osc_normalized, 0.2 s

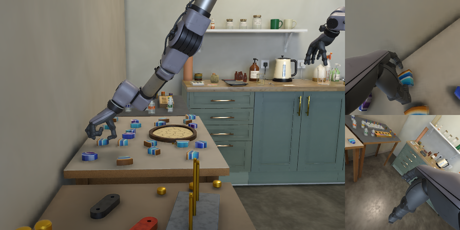R 344 -358 303, 0 0 -100, 100 0 0, 96, tips 15 -12 123, 26 105 124, 5 106 125, -16 106 122, -40 102 103. L 341 628 17, 0 0 -100, -28 -96 0, 29, tips 16 -16 109, 24 -77 110, 5 -44 74, -11 -40 66, -27 -38 59. Base. Camera -933 742 375, 93 -30 -20, -30 -95 0

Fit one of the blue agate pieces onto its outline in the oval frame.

[0.000, 0.000, 0.000, 0.000, 0.000, 0.000, -1.00, 0.000, 0.000, 0.000, 0.000, 0.000, 0.000, 0.000, 0.000, 0.000, 0.000, 0.000, 0.000, 0.000, 0.000, 0.000, 0.000, -0.003, -0.052, 0.000, 0.000, 0.000, 0.46, -0.002, -0.021, 0.002, 0.001, 0.013, 0.000, 0.000, 0.000, 0.000, 0.000, 0.000, 0.000, 0.000, 0.000, 0.000, 0.000, 0.000, 0.000]
